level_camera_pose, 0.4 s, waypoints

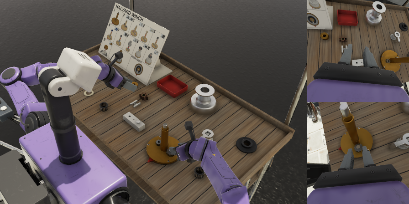R 100 985 841, -37 69 62, 86 0 51, 30. L -88 893 1116, 65 69 33, 49 -5 -87, 36. Base. Camera 1070, 1 66 75, 100 -1 0
R525746460463569562586500551030 L478723529565569533549495413036 B500500500

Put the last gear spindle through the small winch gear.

L480737517575566499501498400036
